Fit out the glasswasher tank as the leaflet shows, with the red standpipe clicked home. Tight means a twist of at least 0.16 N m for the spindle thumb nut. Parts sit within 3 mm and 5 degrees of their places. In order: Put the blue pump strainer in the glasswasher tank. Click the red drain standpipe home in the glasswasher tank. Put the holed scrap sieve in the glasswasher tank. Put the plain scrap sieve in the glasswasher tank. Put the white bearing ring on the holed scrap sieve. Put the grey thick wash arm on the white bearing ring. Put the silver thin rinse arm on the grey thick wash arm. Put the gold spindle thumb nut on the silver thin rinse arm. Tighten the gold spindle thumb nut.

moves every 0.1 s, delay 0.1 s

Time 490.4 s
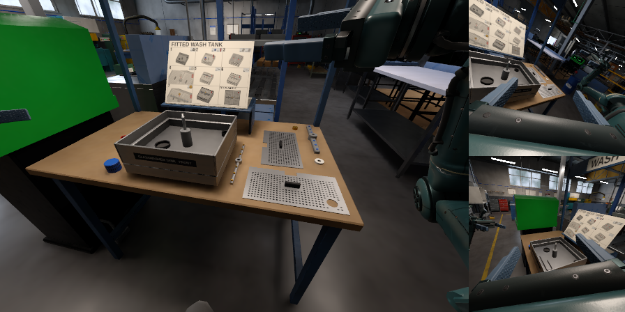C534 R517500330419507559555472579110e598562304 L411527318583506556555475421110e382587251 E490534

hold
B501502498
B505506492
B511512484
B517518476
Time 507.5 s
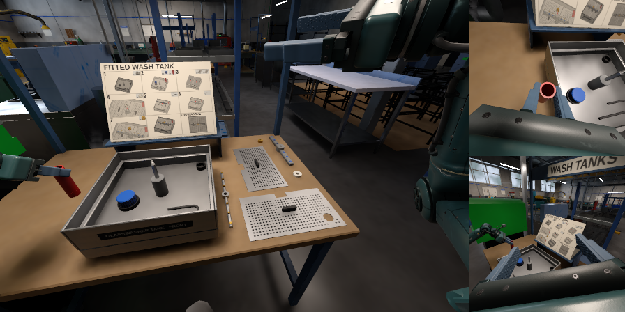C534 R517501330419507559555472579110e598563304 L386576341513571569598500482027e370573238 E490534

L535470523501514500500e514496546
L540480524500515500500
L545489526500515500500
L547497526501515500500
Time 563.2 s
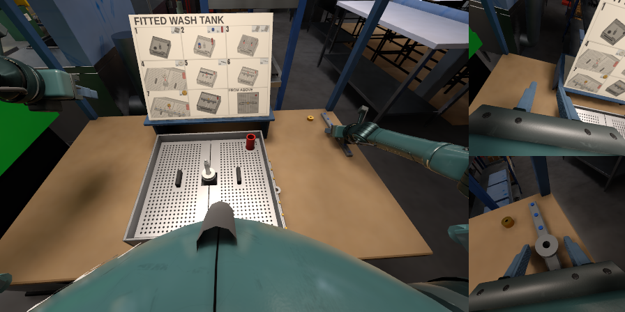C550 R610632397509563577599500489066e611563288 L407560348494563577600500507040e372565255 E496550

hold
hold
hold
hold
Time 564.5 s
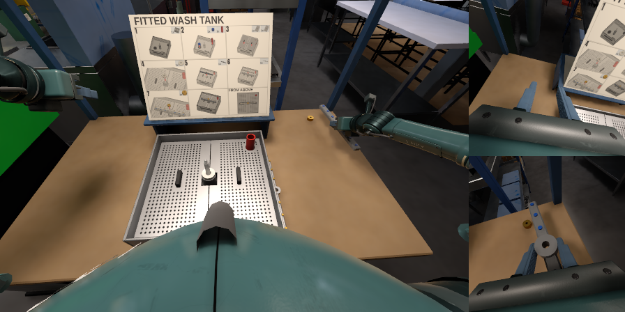C550 R605618393501563578600500498039e619555281 L407560348494563577600500507040e372565255 E496550

R467461473500483500500e516475478
R467462473500483501500
R466461473500482501500
R466461473500482500500
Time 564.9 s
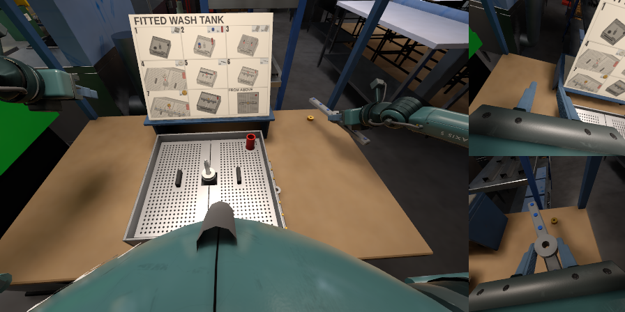C550 R591600381482563576597500523039e626545271 L407560348494563577600500507040e372565255 E496550

R464463473500483500500
R462465472500482500500
R460468471500482501500
R458471470500482501500
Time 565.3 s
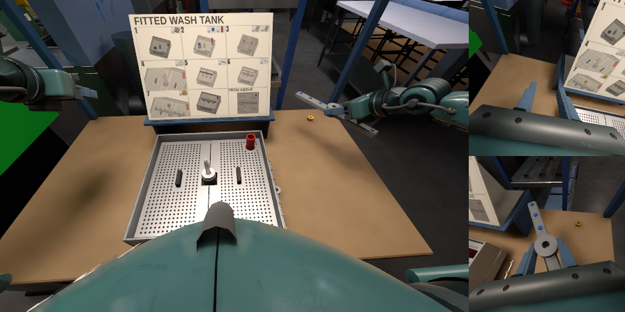C550 R573583367461563567586500550039e629541264 L407560348494563577600500507040e372565255 E496550

R456475470500481500500
R453479470500481500500
R451485470500482500500
R451490469500483500500
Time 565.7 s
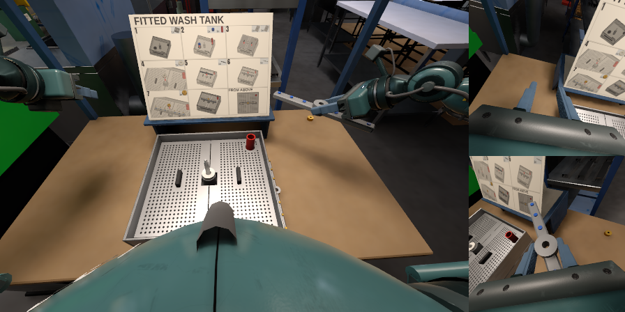C550 R554573353444563554569500572039e629539262 L407560348494563577600500507040e372565255 E496550

R451494469500485501500e496498514
R450497470499485501500e494497519
R450500470499486500500e491498522
R451503470500487500500e489500524
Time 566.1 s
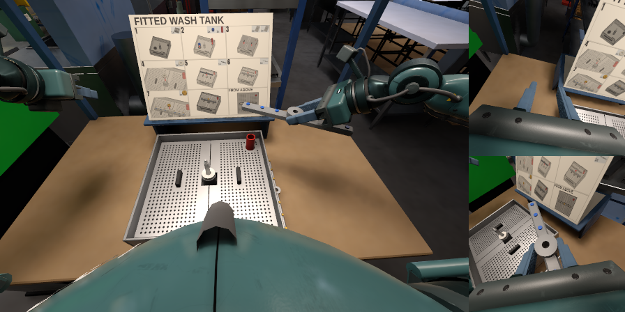C550 R535570342434563541553500585039e627539268 L407560349494563577600500507040e372565255 E496550

R451504470500488501500e487501526
R451504470500488501500
R452505470500488500500
R453507470500489500500
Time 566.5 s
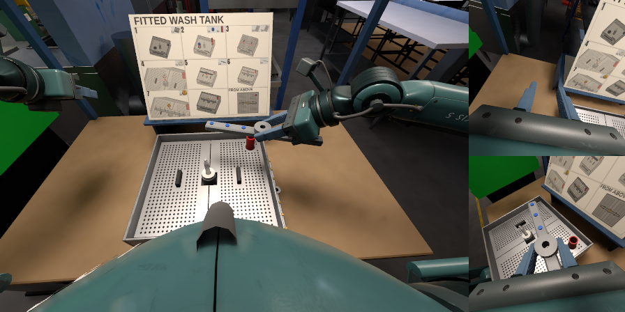C550 R511572327427563526534500594039e621539280 L407560348494563577600501507040e372565255 E496550

R453508470500490500500
R453508470500490500500e467503535
R457507472500490501500e466501531
R463506476500492501500e470504525
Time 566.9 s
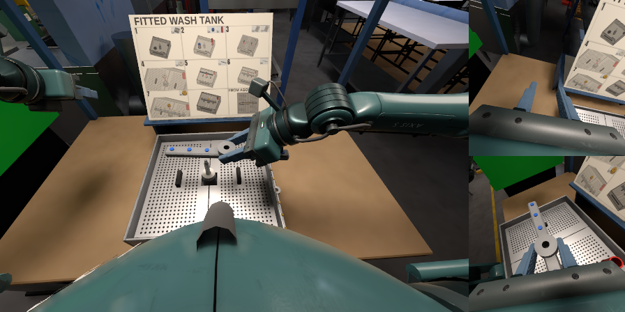C550 R490576313424563514518500598039e609541296 L407560348494563577600500507040e372565255 E496550

R473507485500495500500 Le500501500
R482508493500497500500
R491505498
hold
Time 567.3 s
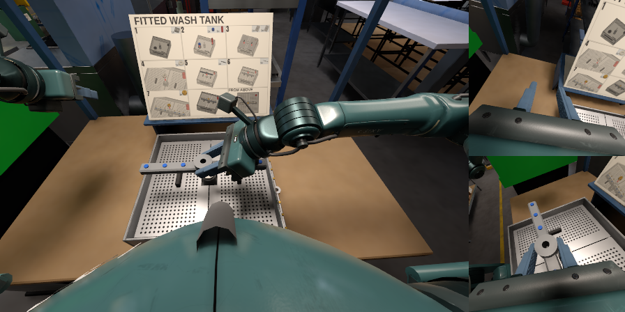C550 R479579308423563509511500599039e598544304 L407560348494563577600500507040e372565255 E496550

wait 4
R500500500
hold
hold
R500501507
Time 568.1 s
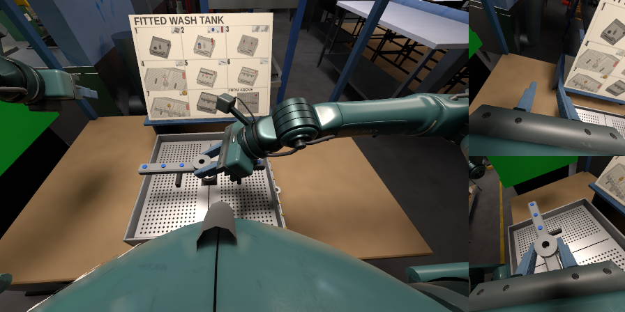C550 R479579308423563509511500599039e597544305 L407560348494563577600500507040e372565255 E496550

R500502514
R500503519
R499503520e497495502
R499503516e497496502
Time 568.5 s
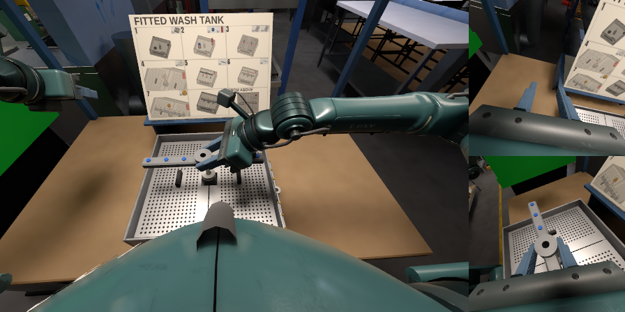C550 R479580314423563508511500599039e597544305 L407560348494563577600500507040e372565255 E496550

R500504510
R500506504501499500500
R500509501
R500511500
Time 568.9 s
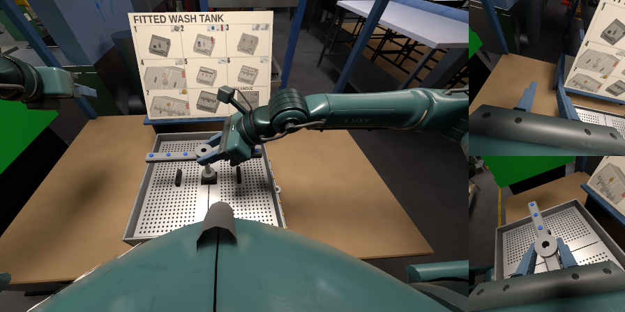C550 R479581318423563508511500599039e596543305 L407559348494563577600500507040e372565256 E496550

R500513500
R500516500
R500519500
R500521500
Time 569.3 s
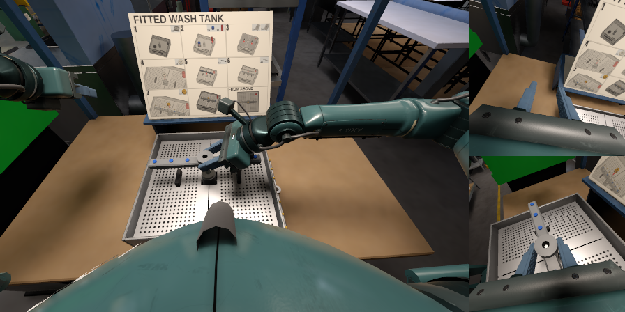C550 R479587318423563508510500599039e596546305 L407559348494563577600500507040e372565256 E496550

R501521500
R501517500
R500511500
R500506500
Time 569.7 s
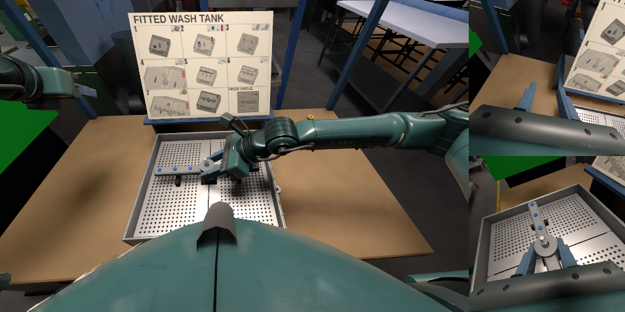C550 R479596318423563508510500599039e596551305 L407559348494563577600500507040e372565256 E496550

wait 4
R500500500500500500500
hold
hold
hold
R500500500500500500517
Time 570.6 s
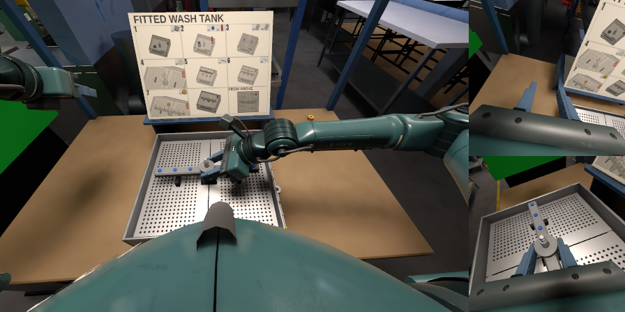C550 R478596318422562508510499599039e596552305 L407559348494563577600500507040e372565256 E496550

hold
hold
hold
hold
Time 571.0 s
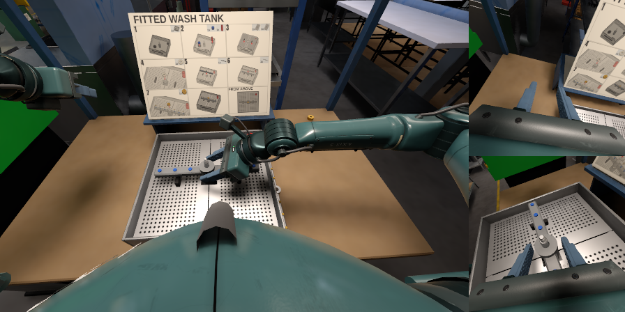C550 R478596318422562508510499599056e596552305 L407559348494563577600500507040e372565256 E496550

hold
R503492500499500499500
R508483499
R514475501500502500500
R520472503500504500486
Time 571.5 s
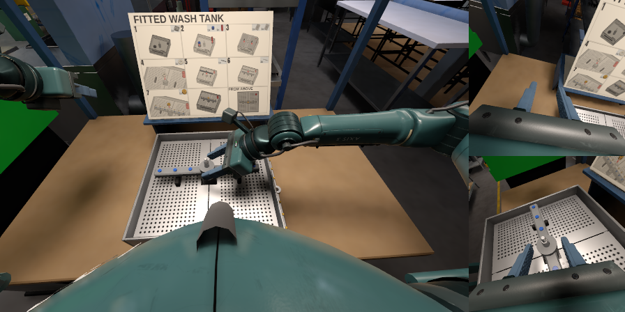C550 R480593318423563508510500599056e597550304 L407559348494563577600500507040e372565256 E496550

R530477509500508500500
R537485514500512500500
R537491515500513500500e528491475
R531495513500511500500
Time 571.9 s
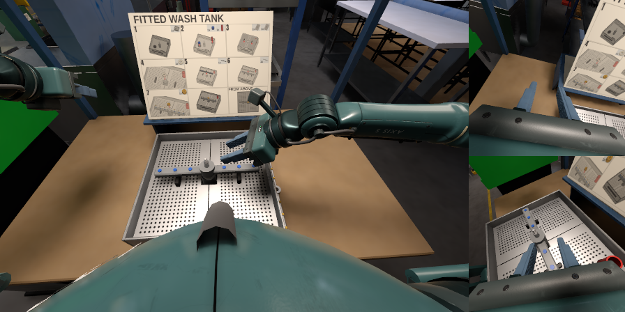C550 R495583322425563519525500597042e608545296 L407559349494563577600500507040e372565256 E496550

R523497510500508500500
R516499507500506500500
R508499504
R502500501
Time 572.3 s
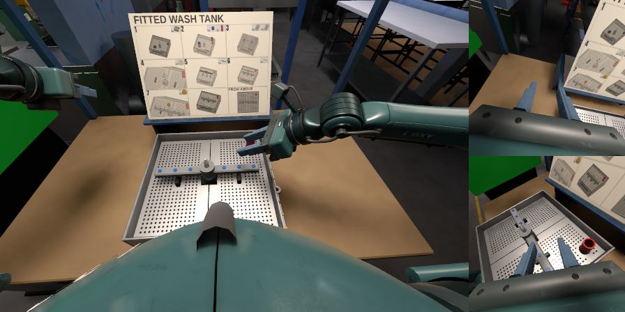C550 R503582326427563527535500594042e616543288 L407559348494563577600500507040e372565256 E496550

R500500500
hold
B499499500
B492495500
B478489500
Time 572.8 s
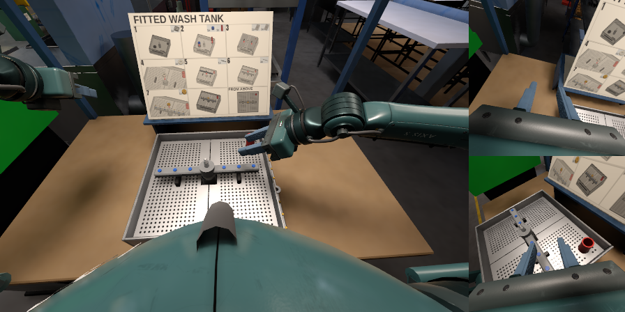C550 R504582326428563528536500593042e616543288 L407559348494563577600500507040e372565256 E496550

B465482500
B458478500
B459478499
B467482499
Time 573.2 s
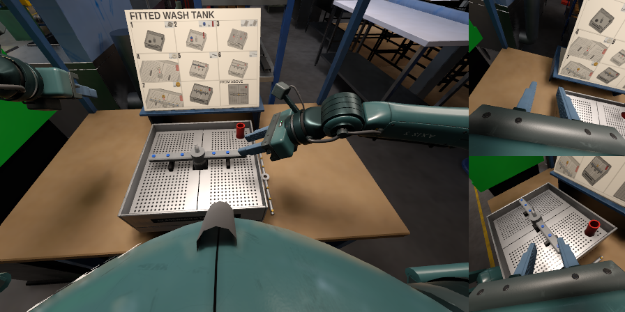C550 R504582326427563528536500593042e616543288 L407559349494563577600500507040e372565256 E496550

B481489500
hold
hold
hold
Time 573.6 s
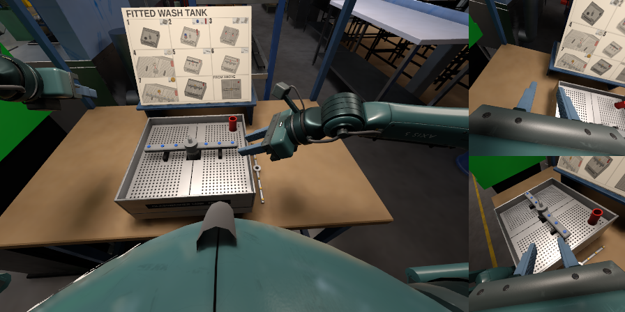C550 R504581326427563528536500593042e616543288 L407559349494563577600501507040e372565256 E496550

hold
hold
hold
hold
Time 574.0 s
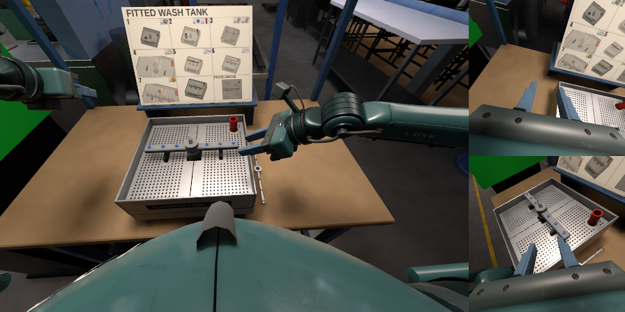C550 R504582326427563528536500593042e616543288 L407559349494563577600500507040e372565256 E496550

R509503506500504500500
R519508513500509500500
R530514519500513500500
R537521521500515500500
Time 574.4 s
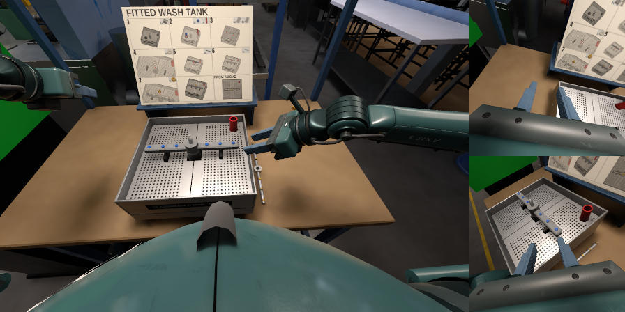C550 R508583329429563532542500591042e618544285 L407559349494563577600500507040e372565256 E496550

R534534516500516500500
R524545509500516500500
R515550504500517499500
R510550503500517499500e495530498
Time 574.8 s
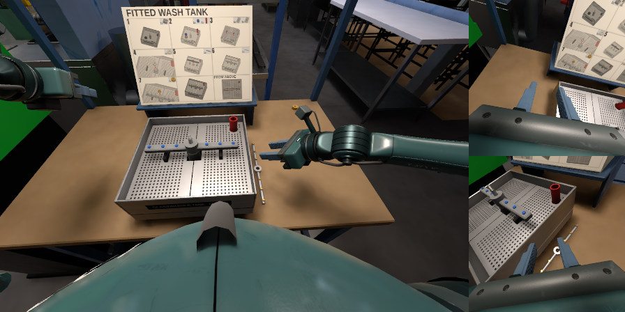C550 R522600336440563550564501576042e622550277 L407559348494563577600500507040e372565256 E496550

R504545505501514500500e490530502
R499539509501509500500e488533501
R496529509500505500500e488531499
R496519507e491524497
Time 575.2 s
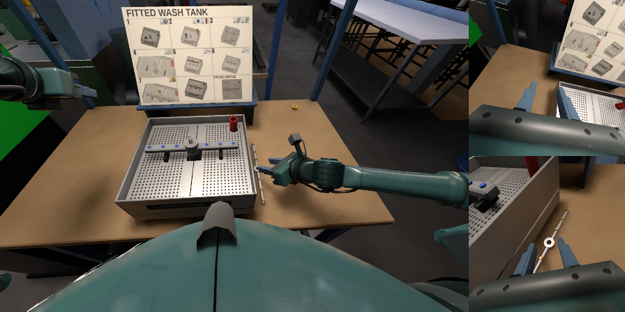C550 R523619339450563560577501564042e618563277 L407559348494563577600500507040e372565256 E496550

R498509504500501499500e495513498
hold
hold
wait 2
R496506504e495510499
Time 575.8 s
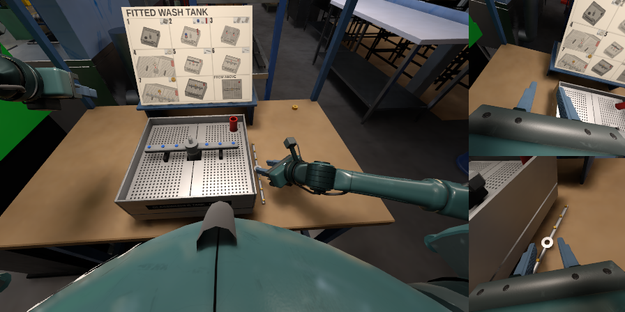C550 R522623340452563560578500563042e616570276 L407559348494563577600500507040e372565256 E496550

R492512508501501501500e490520498
R492515509e488522497
R493514508e489519497
R495513506e490516497
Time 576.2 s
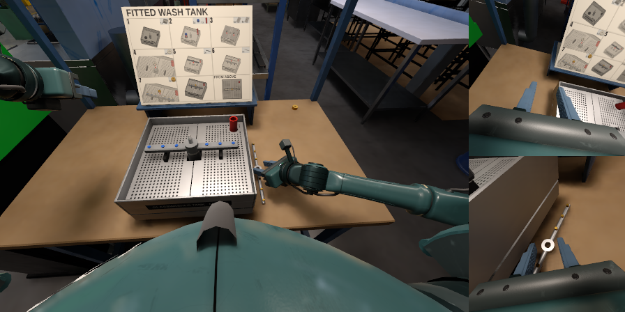C550 R520626342451562561579500562042e612576276 L407559348494563577600500507040e372565256 E496550

R496511505e492513497
R498507503e496508498
Re499503499
hold
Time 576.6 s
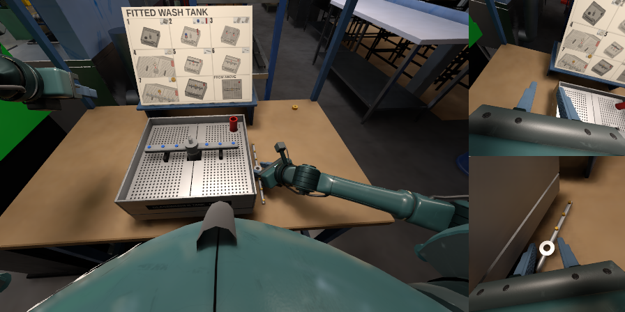C550 R518631345451562561579500562042e609582275 L407559348494563577600500507040e372565256 E496550

R500499500500500500474
hold
hold
hold
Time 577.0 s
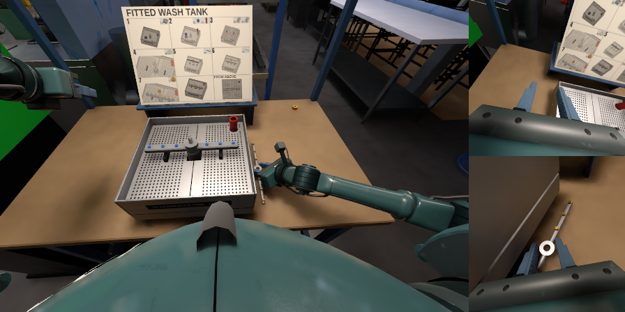C550 R518631345451562561579500562030e609582275 L407559348494563577600500507040e372565256 E496550

hold
hold
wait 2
R501490500
R501479500500499500500
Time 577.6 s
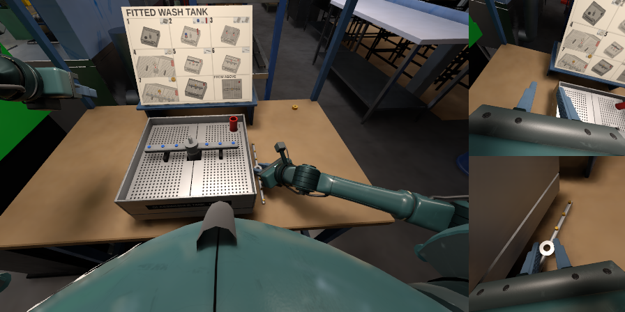C550 R518631345451562561579500562026e609582275 L407559348494563577600500507040e372565256 E496550

R502467499500496500500
R504458497500493500500
R506454496500491500500
R507453496500490500500
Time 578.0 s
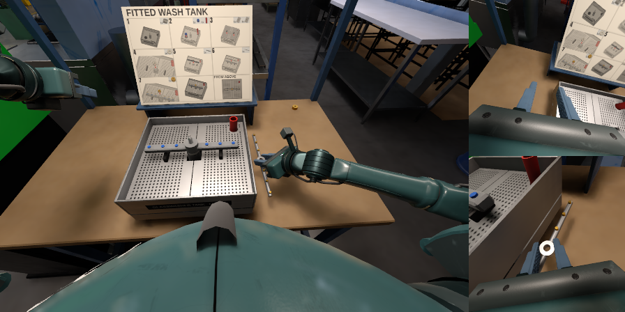C550 R520615344447563557574500567026e614574276 L407559348494563577600500507040e372565256 E496550

R507453496500489500500
R507455496500489500500e513466499
R506460496500490500500e511472497
R505467496500492501500e507478497
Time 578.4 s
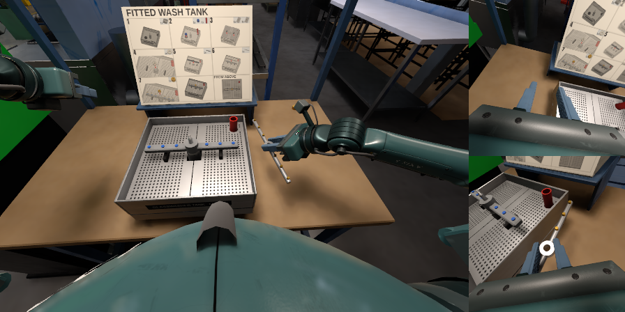C550 R523595342439563548562500579026e620559276 L407559348494563577600500507040e372565256 E496550

R504475498500494501500e505486497
R503483499500496500500
R501491499500498500500
hold
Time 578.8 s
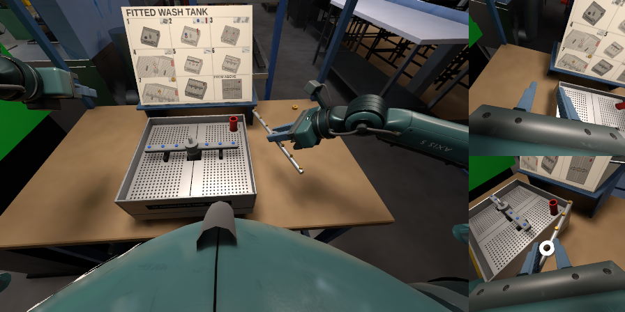C550 R524586341435563543555500583026e623552275 L407559348494563577600500507040e372565256 E496550

R500500500
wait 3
B500499502
B500495507
B500490514
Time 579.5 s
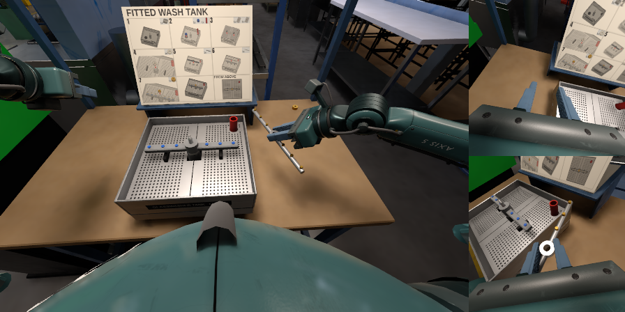C550 R524586341435563543555500584026e623552275 L407559348494563577600500507040e372565256 E496550

B499484522
B499479529
B499475535
B499472540
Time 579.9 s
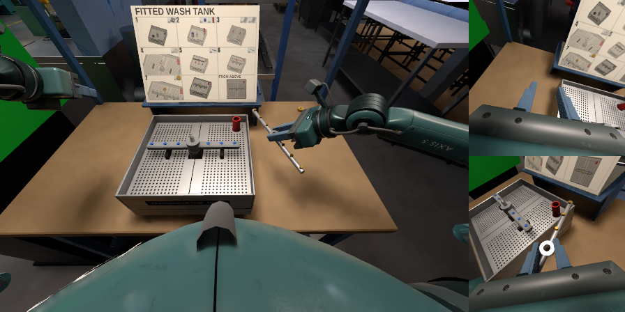C550 R524586341435563543555500584026e623552275 L407559349494563577600500507040e372565256 E496550

B499469545
B500466548
B500465550
B500464551
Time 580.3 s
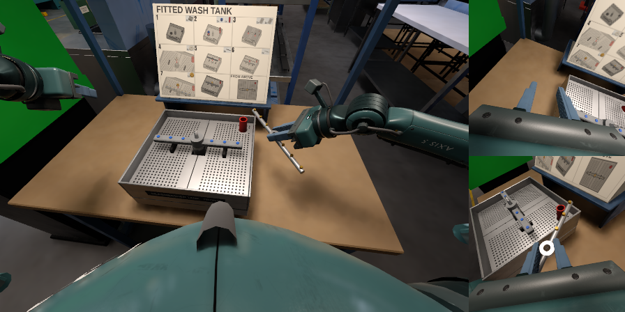C550 R524586341435563543555500584026e623552275 L407559349494563577600500507040e372565256 E496550

B499464551
B499465549
B499467546
B499470543
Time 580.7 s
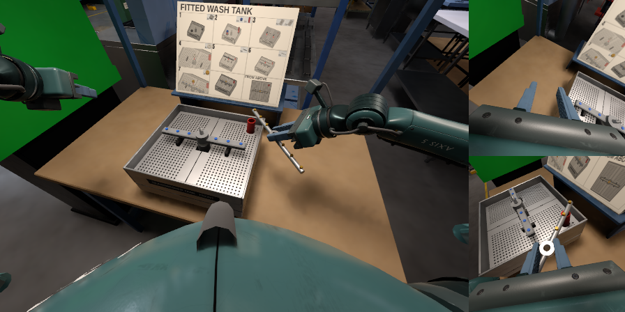C550 R524586341435563543555500584026e623552275 L407559348494563577600500507040e372565256 E496550

B499473539
B500477533
B500482526
B499487520
